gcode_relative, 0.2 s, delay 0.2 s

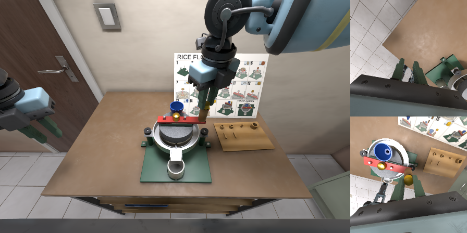R 460 -92 239, 1 0 -100, 49 -87 1, 23. L 371 334 202, 0 1 -100, 52 -86 0, 24. Base. Head 0 47. Camera 179 -1 479, 68 0 -73, 0 -100 0

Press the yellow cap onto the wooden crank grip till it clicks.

T1 G91 G1 X-0.3 Y-0.3 Z5.9 A0.0 B0.0 C0.0 S12.2
